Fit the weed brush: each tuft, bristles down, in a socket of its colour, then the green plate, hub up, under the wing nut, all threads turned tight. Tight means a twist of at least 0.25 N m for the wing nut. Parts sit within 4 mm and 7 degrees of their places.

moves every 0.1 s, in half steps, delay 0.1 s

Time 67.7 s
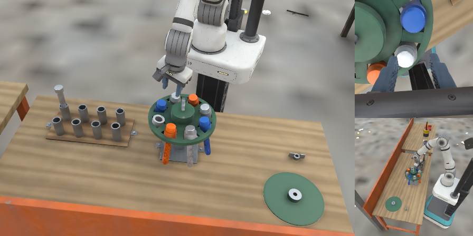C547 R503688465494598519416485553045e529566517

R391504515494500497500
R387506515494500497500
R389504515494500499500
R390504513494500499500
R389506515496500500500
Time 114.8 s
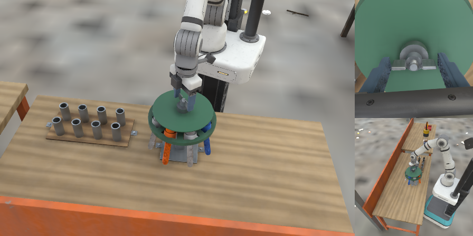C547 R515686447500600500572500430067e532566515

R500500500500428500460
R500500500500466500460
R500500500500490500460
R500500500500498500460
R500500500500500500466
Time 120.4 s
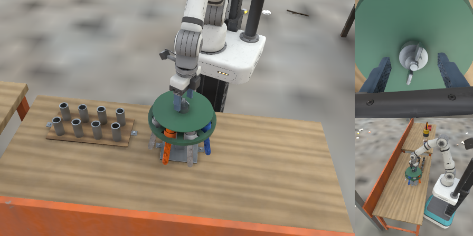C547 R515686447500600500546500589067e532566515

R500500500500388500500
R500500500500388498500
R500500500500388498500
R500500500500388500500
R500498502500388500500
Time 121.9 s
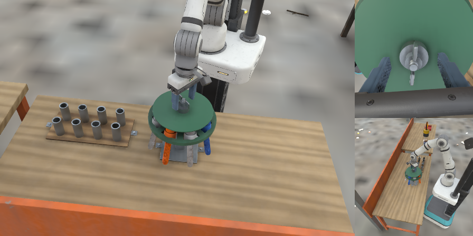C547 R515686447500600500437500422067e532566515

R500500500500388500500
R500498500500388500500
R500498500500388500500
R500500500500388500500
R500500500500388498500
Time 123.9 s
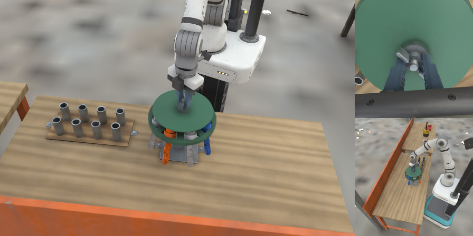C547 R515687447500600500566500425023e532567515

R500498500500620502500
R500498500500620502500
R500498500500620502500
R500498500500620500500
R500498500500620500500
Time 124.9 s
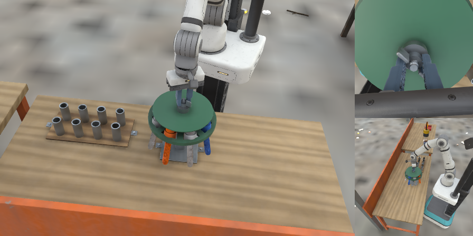C547 R515687447500600500402500479023e532566515

R500498500500620502500
R500498500500620502500
R500498500500620500500
R500498500500620500500
R500498500500620500500
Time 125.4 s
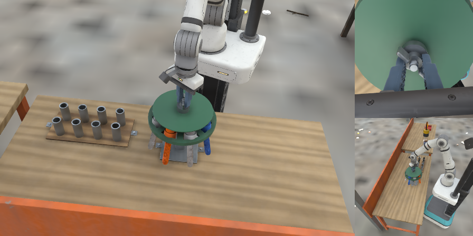C547 R515687447500600500433500574023e532566515

R500496500502620500500
R500496500502620500500
R500496500502620500500
R500496500500620500500
R500496500500620500500
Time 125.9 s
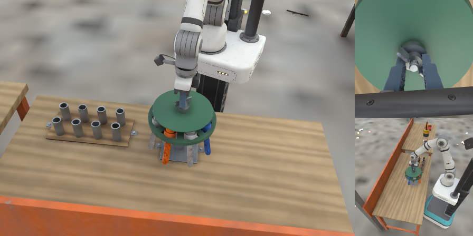C547 R515687447500600500531500595023e532566515

R500496500502620500500
R500496500502620500500
R500496500500620500500
R500496500500612500500
R500496500500580500500
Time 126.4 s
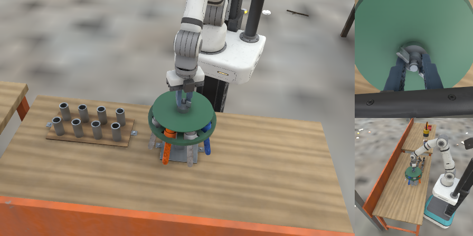C547 R515687447500600500598500521023e532567515

R500498500500542500540
R500498500500516500540
R500498500500504500540
R500500502500500500535
hold
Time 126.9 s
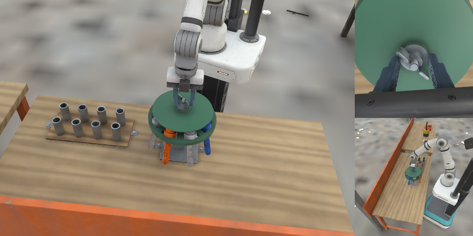C547 R515687446500600500600500493046e532566515

hold
hold
hold
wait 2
R500500500500456500500
R500500500500412500500
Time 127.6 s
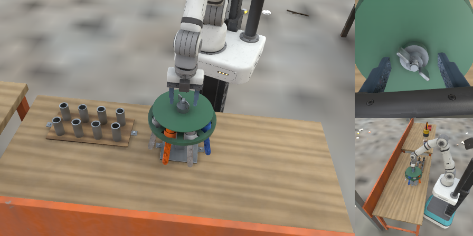C547 R515687447500600500600500495067e532566515

R500500500500388500500
R502500500500386500500
R502500500500386500500
R500500500500388500500
R500500500500388500500
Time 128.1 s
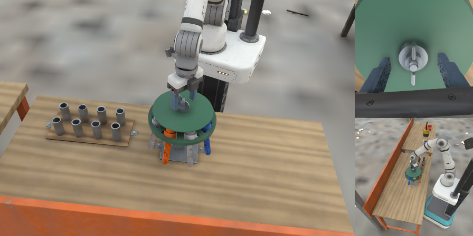C547 R515687447500600500569500573067e532567515

R500500500500386500500
R500500500500386500500
R500498500500386500500
R500498500500388498500
R500500500500388498500
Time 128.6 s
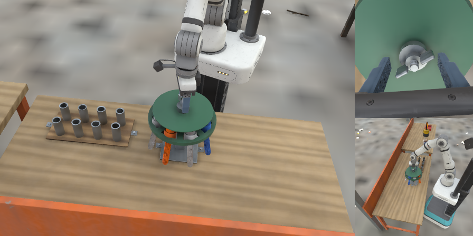C547 R515687446500600500477500597067e532567515

R498500500500386500500
R500500500500386500500
R500498502500386500500
R500500502500394500460
R500500500500428500460
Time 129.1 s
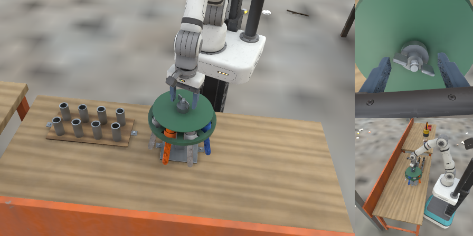C547 R515687447500600500406500534067e532567515

R502500500500466500460
R500500500500490500460
R500500500500498500462
hold
hold
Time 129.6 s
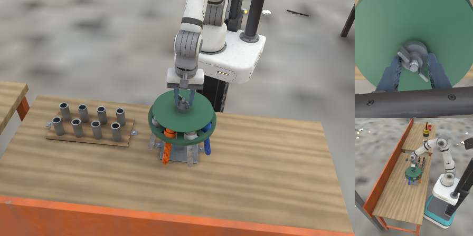C547 R515687447500600500400500501028e532567515

hold
hold
hold
R500498500500542500500
R500498500500582500500
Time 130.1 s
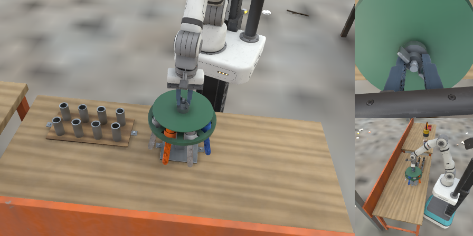C547 R515687446500600500400500502023e532567515

R500498500500604500500
R500498500500606500500
R500498500500606500500
R500498500500606502500
R502498500500606502500
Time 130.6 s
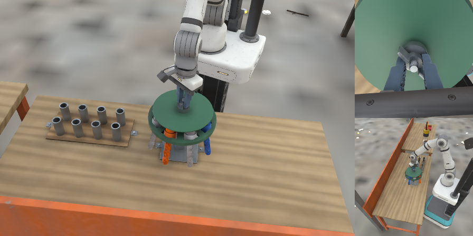C547 R515687447500600500440500580023e532567515

R502498500500606500500
R502498500500606500500
R502498500500608500500
R502498500500608500500
R502498500500602500500
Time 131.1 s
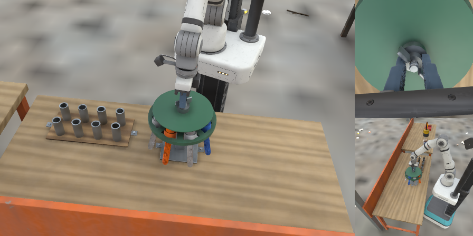C547 R515687447500600500528500596023e532567515

R502498500500572500500
R502498500500542500500
R500498500500526500500
R500498500500522500500
R500498500500520500500
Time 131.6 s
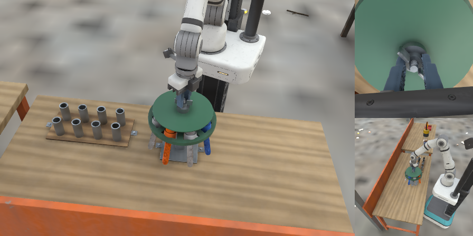C547 R515687447500600500570500571023e532567515

R500498500500520500500
R500498500500522500500
R500498500500522500500
R500498500500524500500
R500498500500524500500
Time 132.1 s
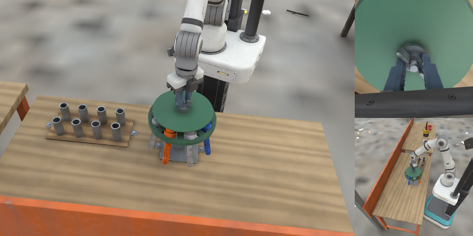C547 R515687447500600500581500558023e532567515

R500500500500496500500
hold
hold
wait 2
R500500502500500500521
hold
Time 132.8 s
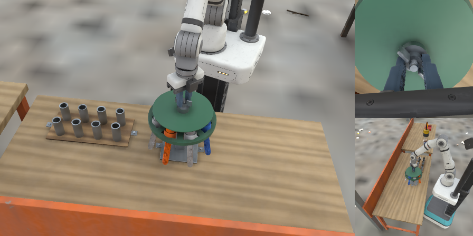C547 R515687447500600500581500558023e532567515

R500498502
hold
hold
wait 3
R500496500
R500484500
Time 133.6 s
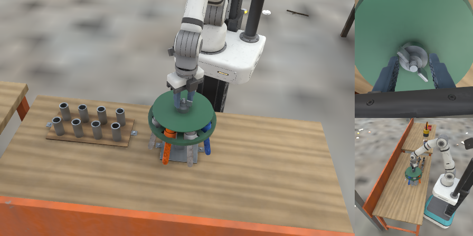C547 R515687447500600500582500558044e532567515

R500468500
R500440500
R500418500
R500402500
R500406500
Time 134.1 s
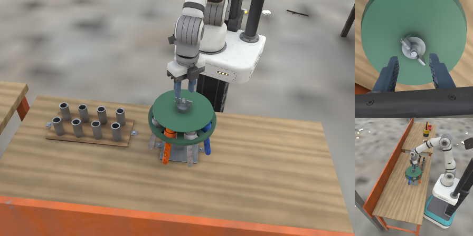C547 R515673447500600500582500558044e534564521

R500426500
R500452498
R500478500
hold
hold
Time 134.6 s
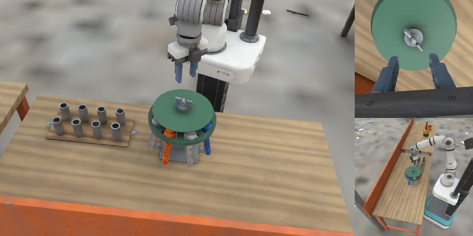C547 R515660447500600500581500558044e536561529

R500500500
hold
hold
hold
hold
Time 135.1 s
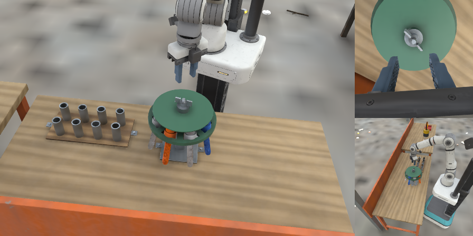C547 R515660447500600500582500558044e536561529

hold
hold
hold
hold
hold
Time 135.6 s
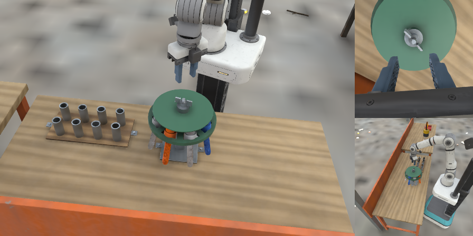C547 R515660447500600500582500558044e536561529

done
